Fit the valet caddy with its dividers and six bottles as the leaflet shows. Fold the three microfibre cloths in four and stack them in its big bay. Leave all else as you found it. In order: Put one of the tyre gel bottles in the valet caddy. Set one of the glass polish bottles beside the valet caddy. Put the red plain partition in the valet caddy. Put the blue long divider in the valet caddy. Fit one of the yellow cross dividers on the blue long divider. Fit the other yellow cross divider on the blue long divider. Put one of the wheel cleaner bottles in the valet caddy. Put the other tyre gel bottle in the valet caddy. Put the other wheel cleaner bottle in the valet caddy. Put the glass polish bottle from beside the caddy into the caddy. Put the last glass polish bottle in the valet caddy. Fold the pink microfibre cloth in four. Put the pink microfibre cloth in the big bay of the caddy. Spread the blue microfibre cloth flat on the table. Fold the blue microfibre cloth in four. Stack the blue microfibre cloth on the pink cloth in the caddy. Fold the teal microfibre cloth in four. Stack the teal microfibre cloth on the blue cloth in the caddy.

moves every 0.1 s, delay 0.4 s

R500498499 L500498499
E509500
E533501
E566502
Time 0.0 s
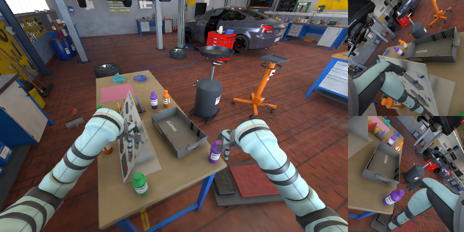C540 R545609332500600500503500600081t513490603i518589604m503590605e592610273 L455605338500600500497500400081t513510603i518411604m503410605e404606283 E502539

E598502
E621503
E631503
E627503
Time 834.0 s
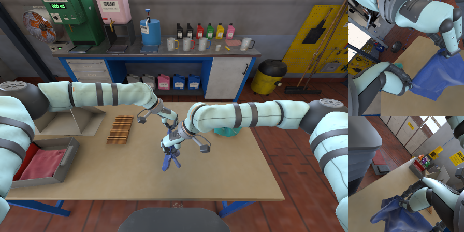C546 R494616314500600500400500494000t513534603i517546605m501545604e588561306 L492615343499600500400499495000t513463603i519454605m507456604e409550309 E500545

hold
hold
hold
hold
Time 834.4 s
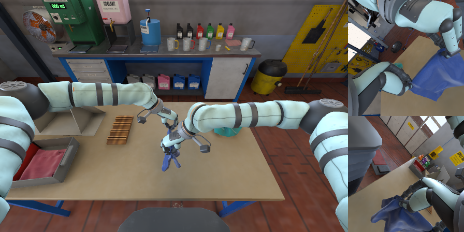C546 R494616314500600500400500494000t513534603i517546605m501545604e588561306 L492615343499600500400499494000t513463603i519454605m507456604e409550309 E500545

hold
hold
hold
hold
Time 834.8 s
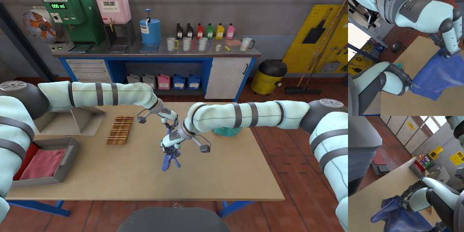C546 R494616314500600500400500494000t513534603i517546605m501545604e588561306 L492615343499600500400499494000t513463603i519454605m507456604e409550309 E500545

hold
hold
hold
B500503500
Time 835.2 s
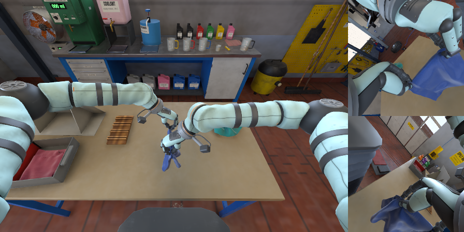C546 R494616314500600500400500494000t513534603i517546605m501545604e588561306 L492615343499600500400499494000t513463603i519454605m507456604e409550309 E500545

B500510500
B500519500
B500529500
B500538501
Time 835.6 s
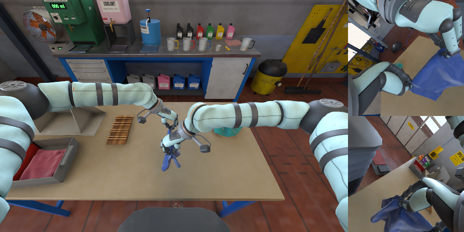C546 R494616314500600500400500494000t513534603i517546605m501545604e588561306 L492615343499600500400499494000t513463603i519454605m507456604e409550309 E500545

B500546501
B501553501
B501558501
B500562501
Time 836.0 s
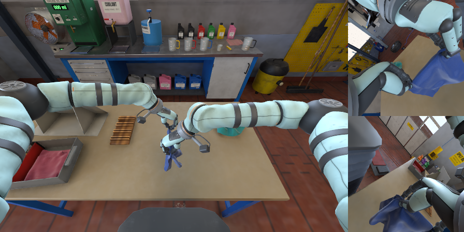C546 R492616314499600500400499494000t513534603i517546605m501545604e585561307 L490615343499600500400499494000t513463603i519454605m507456604e406550309 E500545

B500565501
B500567501
B500566501
B501564501
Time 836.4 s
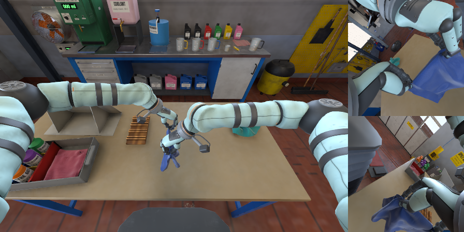C546 R493616314500600500400500494000t513534603i517546605m501545604e587561307 L492615343499600500400499494000t513463603i519454605m507456604e408550309 E500545

B501562501
B500558501
B500551501
B500544501
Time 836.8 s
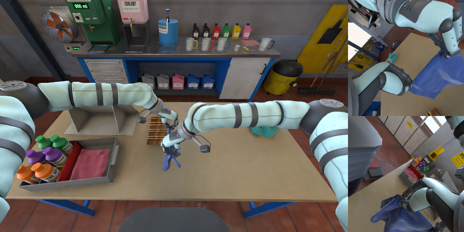C546 R494616314500600500400500494000t513534603i517546605m501545604e588561306 L492615343499600500400499494000t513463603i519454605m507456604e409550309 E500545

B500537501
B500528500
B500518500
B500508500
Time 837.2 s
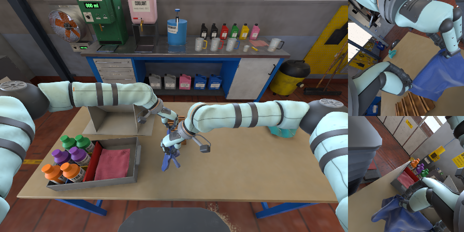C546 R494616313500600500400500494000t513534603i517546605m501545604e587561306 L492616343500600500400500494000t513463603i519454605m507456604e408550309 E500545

hold
hold
hold
hold
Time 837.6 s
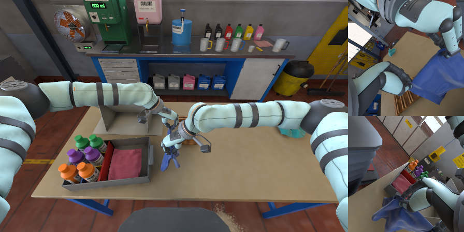C546 R495616314500600500400500494000t513534603i517546605m501545604e590561306 L493615343500600500400500494000t513463603i519454605m507456604e411550309 E500545

hold
hold
hold
hold
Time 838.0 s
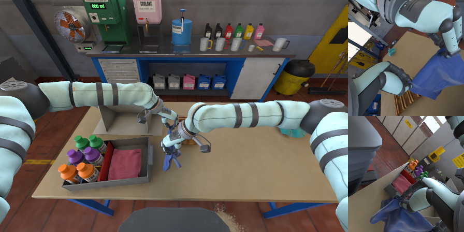C546 R493616314499600500400499494000t513534603i517546605m501545604e587561306 L492615343499600500400499495000t513463603i519454605m507456604e408550309 E500545

hold
hold
hold
hold
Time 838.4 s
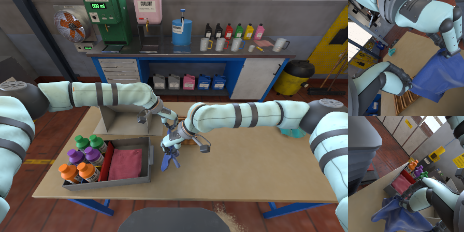C546 R494616314500600500400500494000t513534603i517546605m501545604e588561306 L492615343500600500400500494000t513463603i519454605m507456604e409550309 E500545

hold
hold
hold
hold
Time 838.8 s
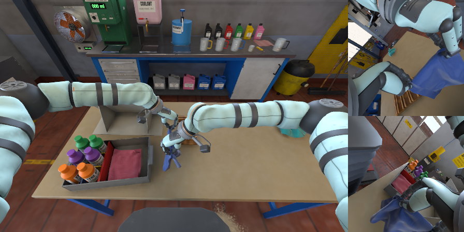C546 R493616314500600500400500494000t513534603i517546605m501545604e588561306 L492615343499600500400499494000t513463603i519454605m507456604e409550309 E500545

hold
hold
hold
hold
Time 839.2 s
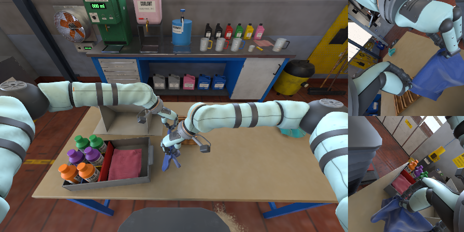C546 R494616314500600500400500494000t513534603i517546605m501545604e588561306 L492615343499600500400499494000t513463603i519454605m507456604e409550309 E500545

R499499499
R496500499 L497500499
R493501498 L493501499
R490503498500499500500 L489503498500499500500
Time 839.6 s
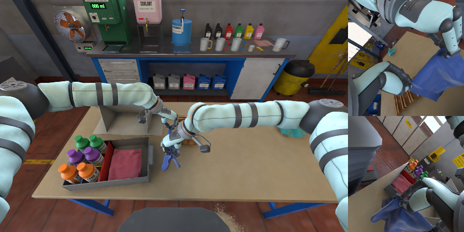C546 R494616314500600500400500494000t513534603i517546605m501545604e588561306 L492615343499600500400499494000t513463603i519454605m507456604e409550309 E500545

R487504498 L487504498
R486504499500499500500 L485504499500499499500
R485504499501499500500 L485504499
R485504499501499500500 L485504498500499500500
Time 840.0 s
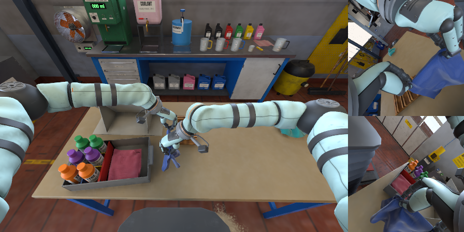C546 R492616314500600500400500494000t513534603i517546605m501545604e586561307 L490616343499600500400499494000t513463603i519454605m507456604e407551308 E500545

R486504498 L485504498
R486504498500499500500 L485505499500499501500
R485504498 L486504499
R485504498 L486504498500499501500
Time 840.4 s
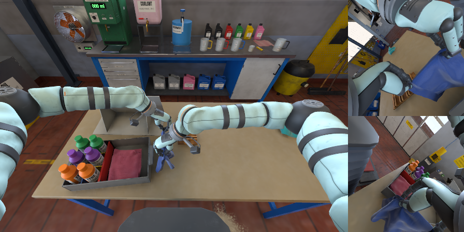C546 R486619313500600500400500492000t513534603i517546605m501545604e580563309 L484619343500600500400500493000t513463603i519454605m507456604e403552306 E500545

R486504498501500500500 L485504498500499502500
R486504498 L485504498500500502500
R486503497 L486504497500500502500
R486503497500500500500 L486504497499500503500
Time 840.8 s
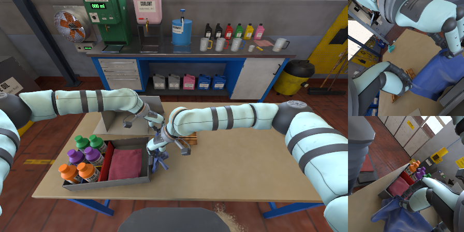C546 R478622313500600500400500491000t513534603i517546605m501545604e572566311 L476621343499600500400499491000t513463603i519454605m507456604e397554302 E500545

R486504498 L486504498499500503500e497497498
R486505498 L486504498500500503500
R486505497 L487504498500500503500
R486505497 L487505497500500504500
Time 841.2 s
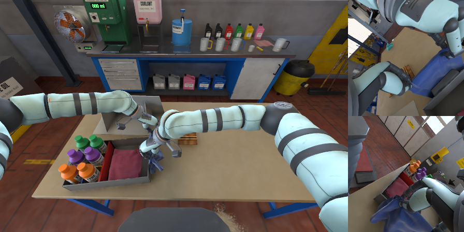C546 R472624313500600500400500491000t513534603i517546605m501545604e567568312 L471624342497600500400497491000t513463603i519454605m507456604e395554301 E500545

R487505497 L487505497500500504500
R488506497501500499500 L488506498500500504500
R488507498 L488507498500500504500
R488507498500500499500 L488508498499500505500
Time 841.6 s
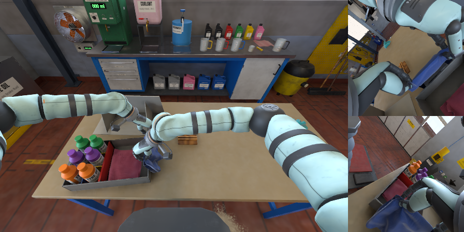C546 R466627312501600500400501491000t513534603i517546605m501545604e560570312 L464626342493600499401493491000t513463603i519454605m507456604e392553299 E500545

R488508498 L488508498499500505500
R488508498 L489507498500500505500
R488508497501500499500 L489507498500500505500
R489508497 L489508498500500504500
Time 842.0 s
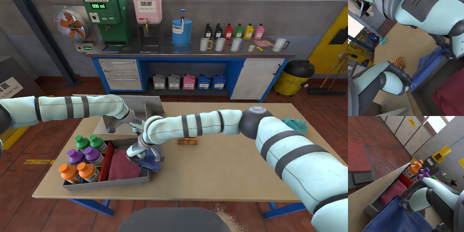C546 R460630312502600500400502491000t513534603i517546605m501545604e553572311 L458630341487599499401487491000t513463602i519454605m507456604e391554298 E500545

R489508498 L489509497500500504500
R489509498500500500500 L489509497500500504500
R490510498500500499500 L490510498500500504500
R491510498 L491510499500499503500
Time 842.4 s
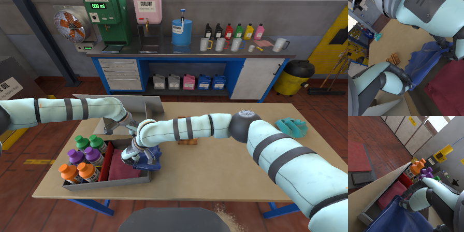C546 R453635311504600500401504491000t513534603i517546605m501545604e545575310 L451634341479598498403479492000t513462602i519454605m507456604e390554297 E500545

R491510498 L491510498500500503500
R491510497 L491511498500500503500
R490510497 L491511498500500503500
R490510498 L490510498500500504500
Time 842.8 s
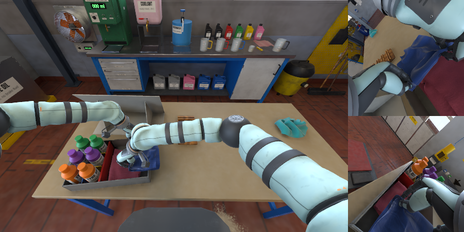C546 R449639311505600500401505491000t513534603i517546605m501545604e540577308 L446639340474597498404474492000t513462602i519454605m507456604e390556297 E500545

R490509498500500502500 L490509498500500504500
R490509498 L490509498500500504500
R490509497500500503500e488504494 L490509498500500504500
R489508497500500504500e488500495 L489509498500500505500e503501502
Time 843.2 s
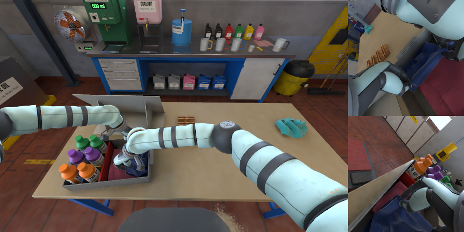C546 R444645310505600500401505491000t513534603i517546605m501545604e535580305 L442644340470595497405470492000t513462602i519454605m507456604e390558296 E500545

R489507499501501504500 L489508498500500505500
R489506498500501505500 L488506498499500505500
R488505498500500507500 L487505497499500505500
R488503498500500507500 L489504497500500504500
